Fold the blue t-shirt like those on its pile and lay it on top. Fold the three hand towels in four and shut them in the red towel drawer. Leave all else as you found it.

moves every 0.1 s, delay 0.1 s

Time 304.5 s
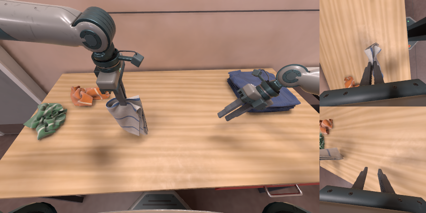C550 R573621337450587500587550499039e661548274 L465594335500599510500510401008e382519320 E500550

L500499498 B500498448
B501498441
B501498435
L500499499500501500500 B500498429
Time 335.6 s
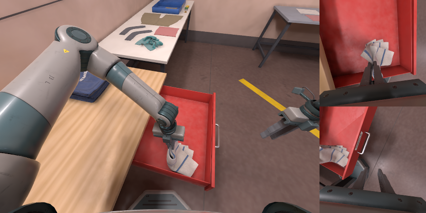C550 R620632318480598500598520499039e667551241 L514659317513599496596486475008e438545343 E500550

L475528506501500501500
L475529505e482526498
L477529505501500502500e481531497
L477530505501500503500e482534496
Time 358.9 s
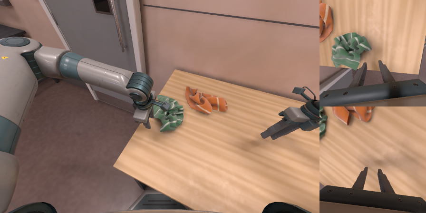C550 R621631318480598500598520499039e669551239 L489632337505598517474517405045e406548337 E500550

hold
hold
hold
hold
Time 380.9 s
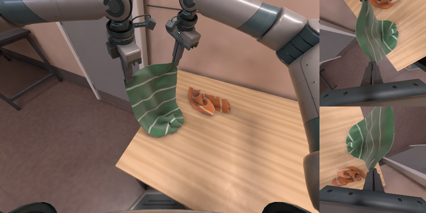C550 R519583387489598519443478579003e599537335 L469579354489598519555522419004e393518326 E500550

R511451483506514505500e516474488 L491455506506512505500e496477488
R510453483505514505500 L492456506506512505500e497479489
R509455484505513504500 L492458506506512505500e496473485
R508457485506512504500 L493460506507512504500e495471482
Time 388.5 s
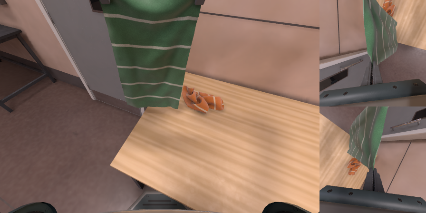C550 R529521367501582557499443582003e610492313 L463521367501582557500557418004e388494308 E500550

B473443454
B473445455
B476450459
B481460466
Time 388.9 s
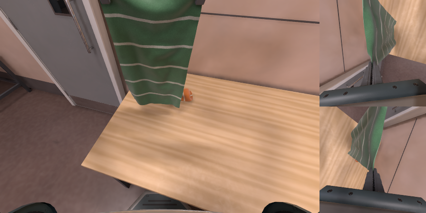C550 R528521367500582557500443582003e606492314 L462520367500582558500558418004e384494308 E500550

B487471476
B493485487
B498491493
B499485491
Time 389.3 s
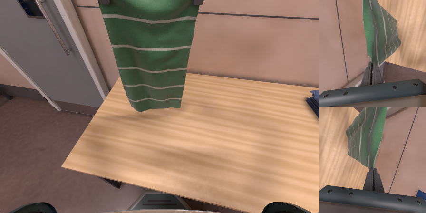C550 R527521368499582557500443582003e604493315 L462520368500582558500558418004e383494309 E500550

B498470484
B496455477
B494444470
B492438466
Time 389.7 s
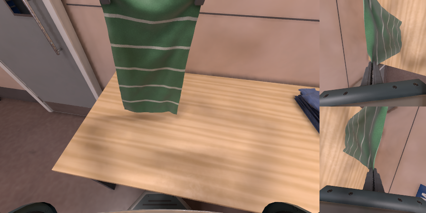C550 R529521367501582557499443582003e611492313 L463521368502582558501558418004e389494308 E500550

L502498498 B492436465
B493439467
B495446471
B496457476
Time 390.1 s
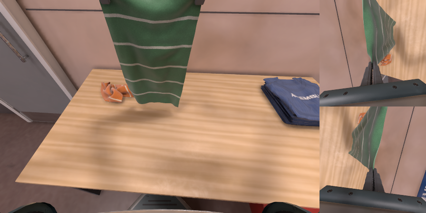C550 R528521367499582557500443582003e606492314 L462520368500582558500558418004e384494308 E500550

B497470482
B498484490
hold
hold
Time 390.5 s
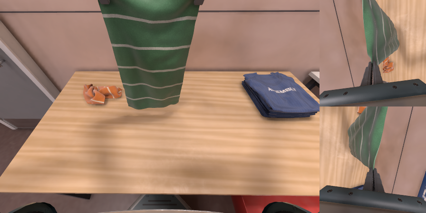C550 R527521367499582557500443582003e604492314 L462520368500582558500558418004e383494308 E500550

hold
hold
hold
hold
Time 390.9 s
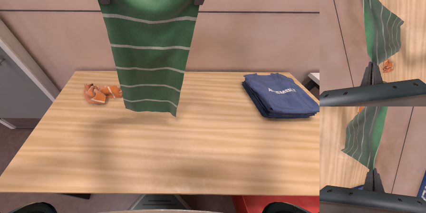C550 R528521367501582557500443582003e608492314 L462521368501582558500558418004e386494308 E500550

hold
hold
hold
hold
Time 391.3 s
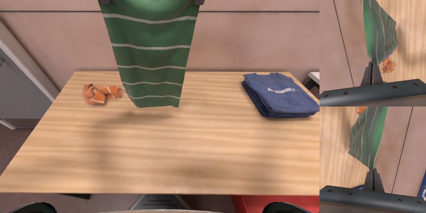C550 R528521367500582557500443582003e607493314 L462521368500582558500558418004e385494309 E500550

hold
hold
hold
hold
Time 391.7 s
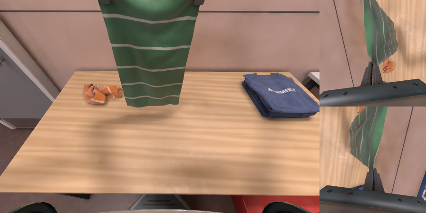C550 R528521367500582557500443582003e607492314 L462521368500582558500558418004e385494308 E500550

hold
hold
hold
hold
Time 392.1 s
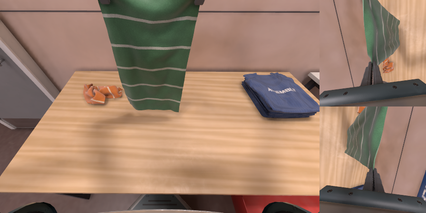C550 R528521367500582557500443582003e607492314 L462521368500582558500558418004e385494309 E500550

hold
hold
hold
hold
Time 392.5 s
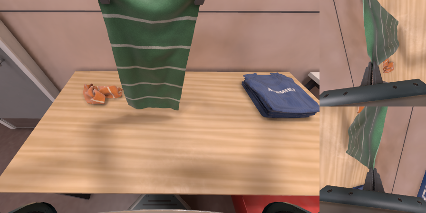C550 R528521367500582557500443582003e607492314 L462521368500582558500558418004e385494309 E500550

hold
hold
hold
hold
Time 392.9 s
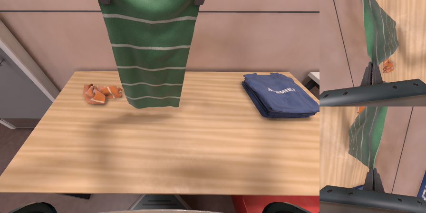C550 R528521367500582557500443582003e607492314 L462521368500582558500558418004e385494309 E500550

hold
hold
hold
hold
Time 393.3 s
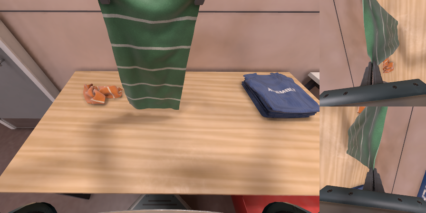C550 R528521367500582557500443582003e607492314 L462521368500582558500558418004e385494309 E500550

hold
hold
hold
hold
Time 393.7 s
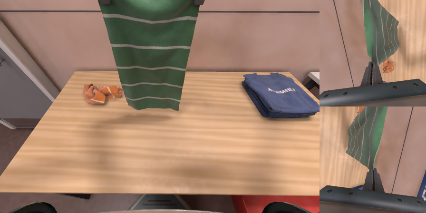C550 R528521367500582557500443582003e607492314 L462521368500582558500558418004e385494309 E500550

hold
hold
hold
hold
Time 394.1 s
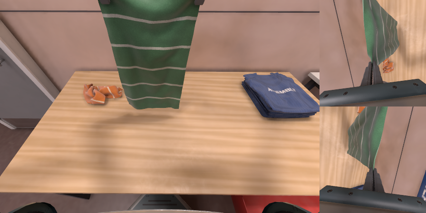C550 R528521367500582557500443582003e607492314 L462521368500582558500558418004e385494309 E500550

hold
hold
hold
hold
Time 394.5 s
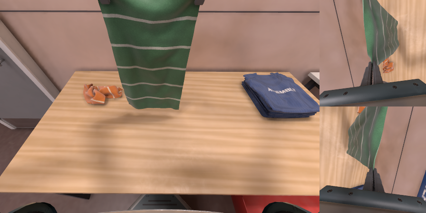C550 R528521367500582557500443582003e607492314 L462521368500582558500558418004e385494309 E500550

hold
hold
hold
R501503503 L500503503
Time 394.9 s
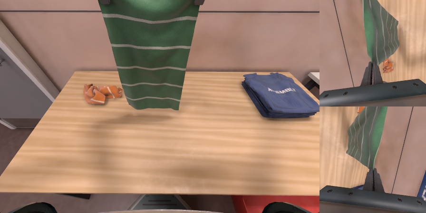C550 R528521367500582557500443582003e607492314 L462521368500582558500558418004e385494309 E500550

R501507507 L500507507
R502512512 L500512512
R502516514 L500516514500501500500
R502520512500501500500 L500520513
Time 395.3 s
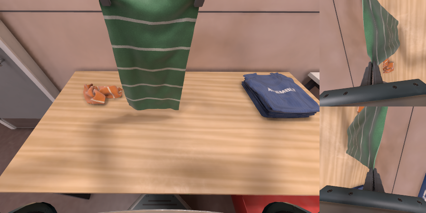C550 R528523369500582557500443582003e607494315 L462523370500582558500558418004e385495310 E500550

R501524507 L499524509
R501527498498501500500 L499528500498501501500
R500531490496501501500 L500530492497501501500
R500531483495500501500 L500531484495501501500
